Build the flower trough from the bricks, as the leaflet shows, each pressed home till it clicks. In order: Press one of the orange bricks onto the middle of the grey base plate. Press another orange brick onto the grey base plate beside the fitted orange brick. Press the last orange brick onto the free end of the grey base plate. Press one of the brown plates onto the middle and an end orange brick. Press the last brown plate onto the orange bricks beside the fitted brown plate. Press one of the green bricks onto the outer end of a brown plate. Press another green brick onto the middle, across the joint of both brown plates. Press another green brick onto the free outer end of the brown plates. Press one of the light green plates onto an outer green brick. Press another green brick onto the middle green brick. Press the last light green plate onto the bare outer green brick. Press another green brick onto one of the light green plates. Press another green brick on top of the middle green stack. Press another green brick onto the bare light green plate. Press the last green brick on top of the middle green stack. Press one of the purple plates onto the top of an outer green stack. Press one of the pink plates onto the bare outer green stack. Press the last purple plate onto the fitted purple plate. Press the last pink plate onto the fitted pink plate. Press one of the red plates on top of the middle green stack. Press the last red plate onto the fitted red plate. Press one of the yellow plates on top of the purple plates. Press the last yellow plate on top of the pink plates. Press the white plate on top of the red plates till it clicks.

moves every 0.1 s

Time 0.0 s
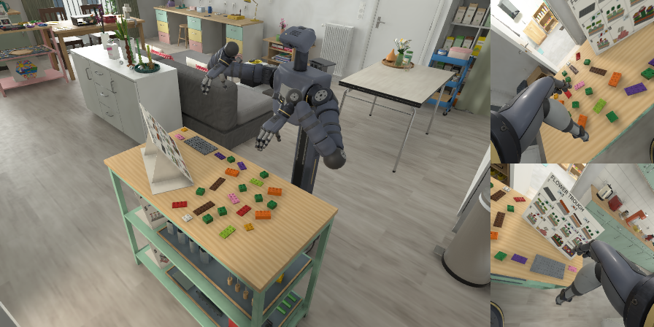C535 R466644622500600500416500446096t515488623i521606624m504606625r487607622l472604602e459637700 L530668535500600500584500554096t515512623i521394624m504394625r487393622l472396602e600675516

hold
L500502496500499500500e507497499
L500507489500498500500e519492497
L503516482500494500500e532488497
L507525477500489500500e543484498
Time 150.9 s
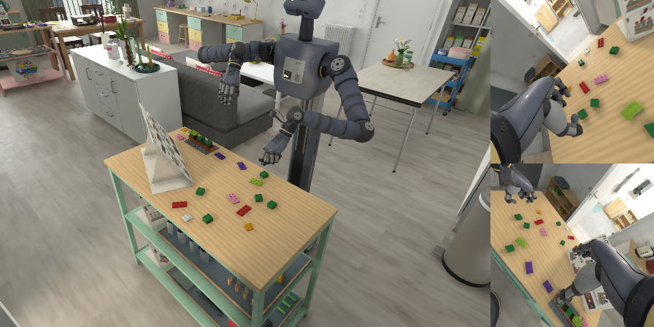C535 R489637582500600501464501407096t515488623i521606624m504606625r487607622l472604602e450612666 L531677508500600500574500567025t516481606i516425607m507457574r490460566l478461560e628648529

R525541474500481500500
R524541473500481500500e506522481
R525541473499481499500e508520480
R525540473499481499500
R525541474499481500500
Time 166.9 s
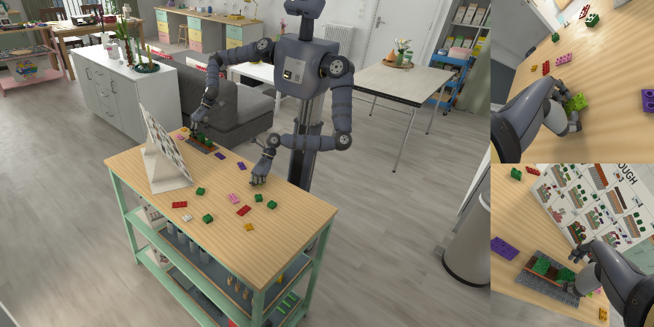C535 R444700613500600500429501429048t515515624i524578625m506578625r490540566l479539560e460630708 L520723532500600501556499583015t517475606i518433608m507457571r491460563l479460557e616671549

R499499500 Lt501489496m500500497r500500497
R496493500500499500500 L500498500m500500497l500500498
R493486499 L500495500i502512495m500500497r500500497l500500498
R493484497500501500500 L500489500499499500500
R494487496500503500500 L500483501499498500500m500500497r499499497l500499498
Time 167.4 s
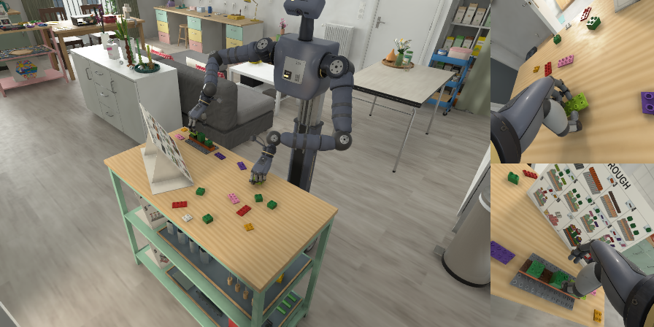C535 R442695612500600500429501429048t515515624i524578625m506578625r490540566l479539560e460628709 L520721532500600500556500583015t517475607i518433609m507457567r491460559l479460553e615671548

R496493497 L501478502500495500500
R498498499 L502475503500492500500
R500500500 L503476503500491500500i501512494m500499498r500499499l500499499e494499498
L503478502500492500500e493498497
L500483501500494500500
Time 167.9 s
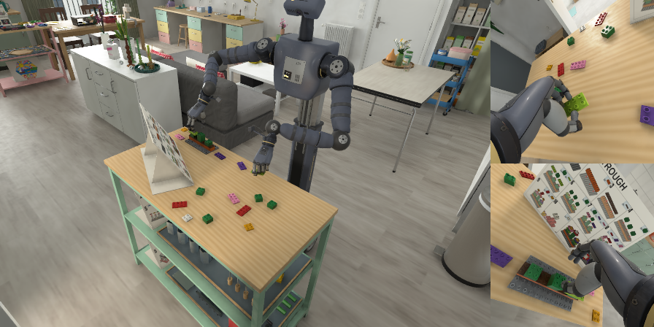C535 R441693611500600500428500431048t515515624i524578625m506578625r490540566l479539560e459628708 L521709533500600500544500590015t518475607i517433608m507456563r490459557l478458552e613671548

L498489501500496500500m500499499r500499499l500500499
L498494501
L499498500500499499500
hold
hold
B500500499
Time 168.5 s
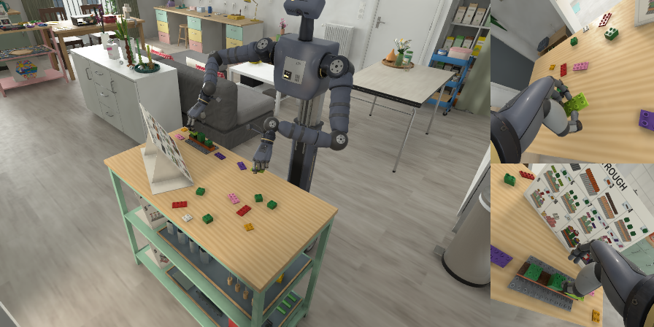C535 R441693611500600500428500431048t515515624i524578625m506578625r490540566l479539560e459628708 L521706533500600500540500591016t518475607i517433608m507455563r490458556l478458551e611671548

B500500493
B500500481
R500500501 B500500466
R499500502 B500500453
L499499502 B500500442
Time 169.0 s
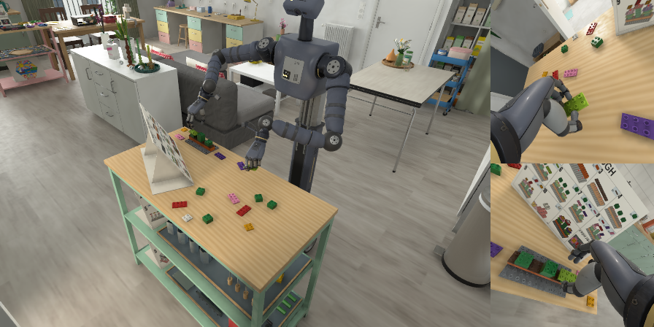C535 R439693622500600500423501436048t515515624i524578625m506578625r490540566l479539560e465628719 L513706538500600500547500588016t518475607i517433608m507455563r490458556l478458551e601671546

R500500502 B500500434
L499500501 B500500429
B500500426
B500500426
R500500501 B500500428
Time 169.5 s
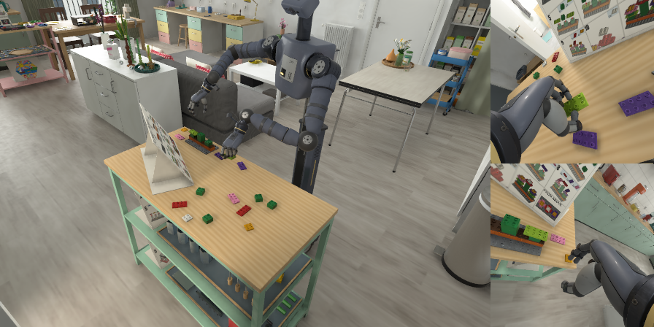C535 R437693665500600500408500460048t515515624i524578625m506578625r490540566l479539560e488628749 L484706563500600500570500572016t518475607i517433608m507455563r490458556l478458551e573671545

B500500434
B500500441
B500500451
R500499498 B500500463
L501500498 B500500477
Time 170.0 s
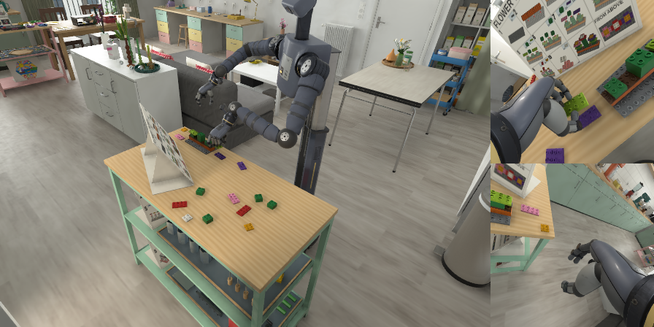C535 R443693695500600500402500480048t515515624i524578625m506578625r490540566l479539560e510627766 L468706586500600500583500556016t518475607i517433608m507455563r490458556l478458551e552671550

R500500498
R500500497 L501500498
hold
hold
hold
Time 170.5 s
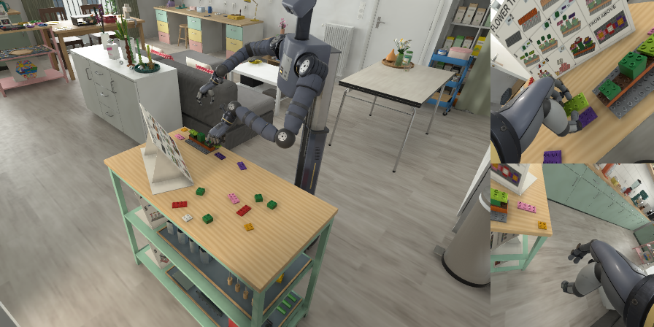C535 R443693696500600500402500481048t515515624i524578625m506578625r490540566l479539560e512628767 L467706587500600500584500554016t518475607i517433608m507455563r490458556l478458551e551671550

R500500501
hold
hold
hold
L497497507500498500500
L493495515500495500500
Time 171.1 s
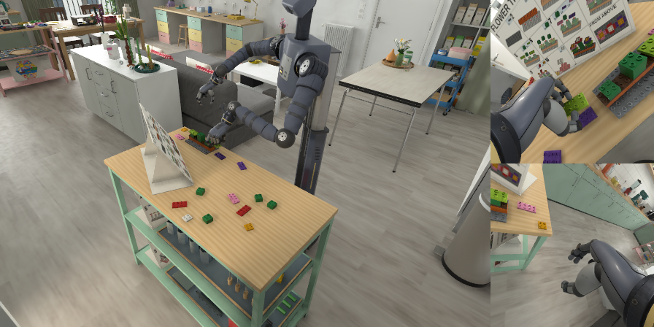C535 R443693696500600500402500481048t515515624i524578625m506578625r490540566l479539560e512628767 L467705588500600500583500555016t518475607i517433608m507455563r490458556l478458551e550671551

L485495524500491500500
L479497530500488500500
L477499531500487500500
L481502528500489500500
L489507517500494500500
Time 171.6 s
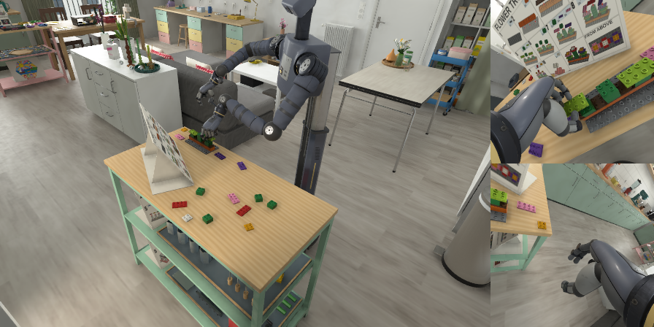C535 R443694697500600500402500481048t515515624i524578625m506578625r490540566l479539560e512628767 L457704602500600500571500571016t518475607i517433608m507455563r490458556l478458551e537672570

L497510506
L500508500
L500503500500500501500
hold
hold
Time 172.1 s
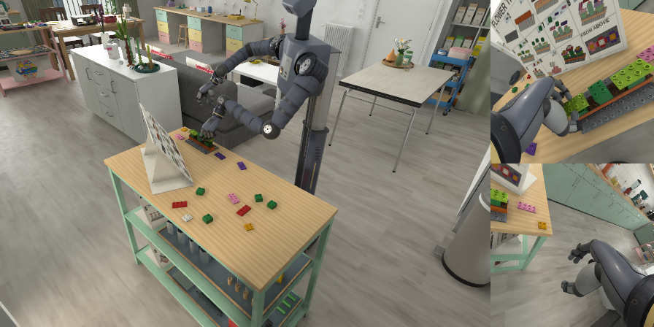C535 R443693696500600500402500481048t515515624i524578625m506578625r490540566l479539560e512628767 L456707604500600500569500572016t518475607i517433608m507455563r490458556l478458551e536672573

hold
L501500499
L501501498501500501500
L501502499503501503500
L501502499505502504500e508502490
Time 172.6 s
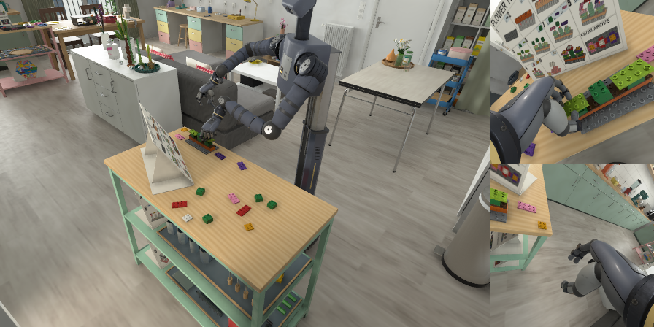C535 R443693697500600500402500481048t515515624i524578625m506578625r490540566l479539560e512628767 L456708604498600502570500572016t518475607i517433608m507455563r490458556l478458551e538673572

L501502499506502504500
L501502499505502503500
L500501500502501502500
hold
L500500500
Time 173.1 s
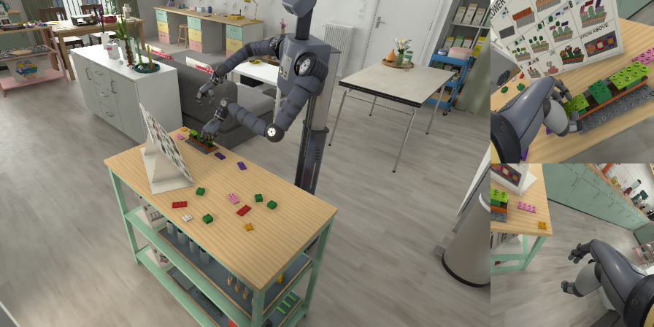C535 R443693696500600500402500481048t515515624i524578625m506578625r490540566l479539560e512628767 L456708604493599508572499570016t518475607i517433608m507455563r490458556l478458551e541674568

hold
hold
L500501500
L500502501
L500502501
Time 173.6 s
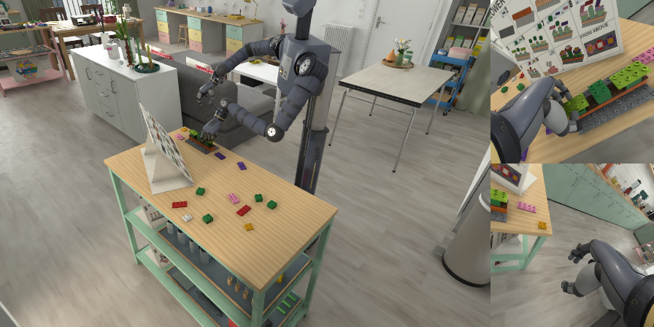C535 R443693696500600500402500481048t515515624i524578625m506578625r490540566l479539560e512628767 L456709604493599508572499570016t518475607i517433608m507455563r490458556l478458551e541674569

L500502501
L500502500
L500501499
L501501499
L501502499
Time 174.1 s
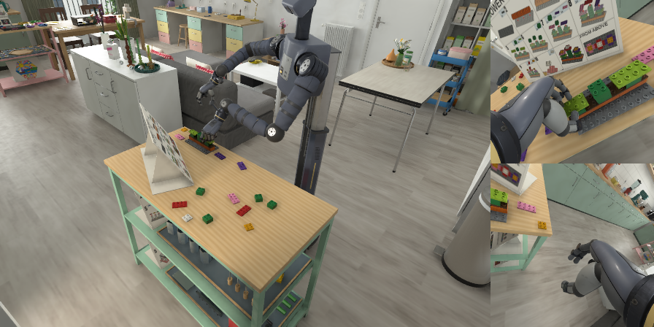C535 R443693697500600500402500481048t515515624i524578625m506578625r490540566l479539560e512628767 L456709604493599508572499570016t518475607i517433608m507455563r490458556l478458551e541674569

hold
L500502500
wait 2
L500501500t499494498i501506498
L500500500t499500500i500501500
L500498500t500502500i500499500
L500496500t500503500i500497500
L500492500501500501500t500504500i500495500
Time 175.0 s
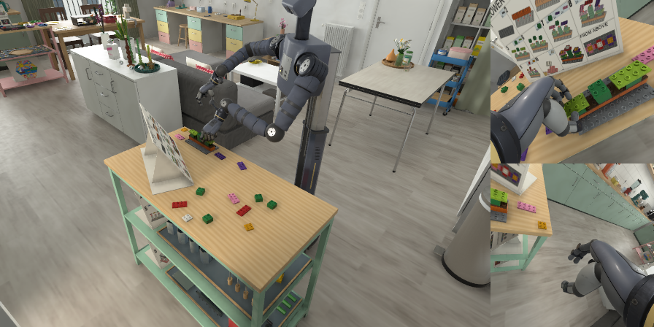C535 R443693697501600500402501481048t515515624i524578625m506578625r490540566l479539560e512628767 L456709604493599508572499570017t518476607i517433608m507455563r490458556l478458551e541674569

L500490500t499502500i499495500m500501503r500501502l500501502
L500493500500500500500i499498499m500502507r500501503l500501503
L500497500m500502507r500501507l501502506
Lm500500506r500501506l501501504
Lt500499499m500500505l500500503
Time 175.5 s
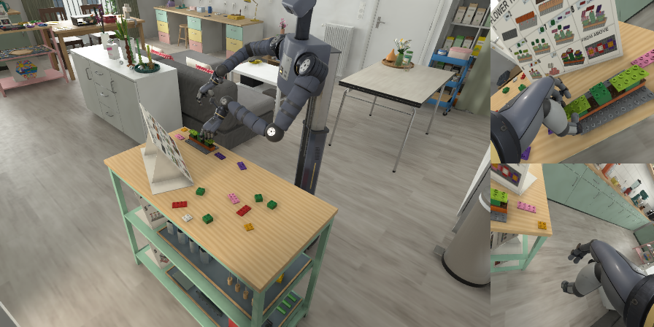C535 R443693697500600500402500481048t515515624i524578625m506578625r490540566l479539560e512628767 L456706604493599508572499570021t517479607i517428607m507457570r490459562l478460556e540674568

Lt500495499i500504500r500500504l501501503
L500499499i501505500m500500502r500500503
Li501505500
L500499500t501498500i501505500l500500501
Li500505500
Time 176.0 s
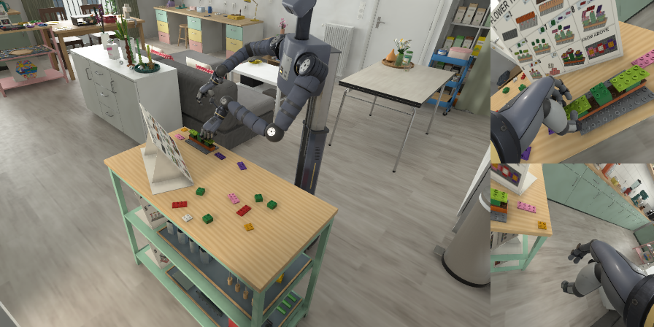C535 R443693697500600500402500481048t515515624i524578625m506578625r490540566l479539560e512628767 L456706604493599508572499570013t517474606i518434608m507457574r490460566l479461559e540674568

L500501500t500498500i500505500
L500502500t500497500i500505500
L501504500t500496500i501505500
L501506500t500496500i500505500
L500508500t500496500i500505500
